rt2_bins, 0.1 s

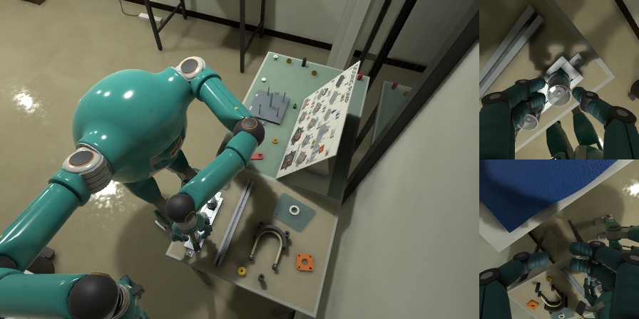R 459 -395 223, 0 0 -100, -96 28 0, 24, tips 0 -21 130, 12 20 131, -12 20 131. L 406 -173 62, 0 0 -100, -55 -84 0, 36, tips 0 27 146, 12 -26 146, -12 -26 146. Base. Camera 675 -294 965, -30 41 -86, 81 58 0

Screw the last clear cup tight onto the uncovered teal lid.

0 128 128 128 128 128 128 207 128 128 128 128 128 128 128 128 128 128 127 128 128 128 172 183 128 128 128 128 128 128 128 128 128 128 128 128
